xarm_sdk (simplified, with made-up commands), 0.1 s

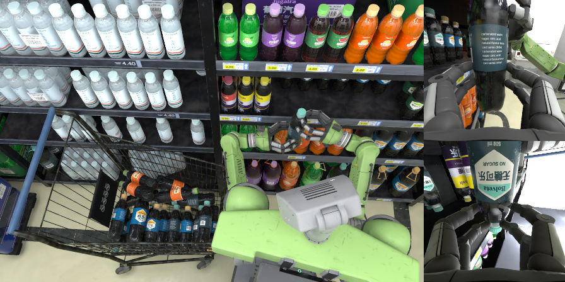R 521 68 1209, 23 97 11, -97 22 8, 51, tips 19 -32 146, 18 35 146, -18 17 146, -18 -15 145. L 502 92 1093, 27 -95 14, -96 -26 5, 54, tips 19 26 146, 18 -44 146, -18 -44 146, -18 28 146. Base. Camera -257 151 2432, 44 17 -88, 27 -96 -5
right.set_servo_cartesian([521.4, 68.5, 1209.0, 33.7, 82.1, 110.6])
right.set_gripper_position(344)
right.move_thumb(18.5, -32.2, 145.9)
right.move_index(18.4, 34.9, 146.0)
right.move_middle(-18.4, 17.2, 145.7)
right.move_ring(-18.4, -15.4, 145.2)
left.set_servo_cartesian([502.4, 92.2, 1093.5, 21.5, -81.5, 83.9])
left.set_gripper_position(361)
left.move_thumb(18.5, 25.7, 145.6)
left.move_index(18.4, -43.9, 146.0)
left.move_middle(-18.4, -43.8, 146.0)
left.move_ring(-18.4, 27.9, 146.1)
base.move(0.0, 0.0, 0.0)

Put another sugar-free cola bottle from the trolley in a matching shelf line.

right.set_servo_cartesian([521.8, 68.4, 1212.2, 36.3, 82.2, 113.3])
right.set_gripper_position(245)
right.move_thumb(18.0, 4.1, 130.6)
right.move_index(18.4, -14.6, 122.6)
right.move_middle(-18.4, -24.5, 117.3)
right.move_ring(-18.4, 23.7, 117.9)
left.set_servo_cartesian([502.5, 91.9, 1095.0, 19.6, -81.7, 85.9])
left.set_gripper_position(262)
left.move_thumb(18.5, -4.6, 133.3)
left.move_index(18.4, 7.4, 128.0)
left.move_middle(-18.4, 7.5, 127.8)
left.move_ring(-18.4, -17.6, 123.8)
base.move(0.0, 0.1, 0.0)
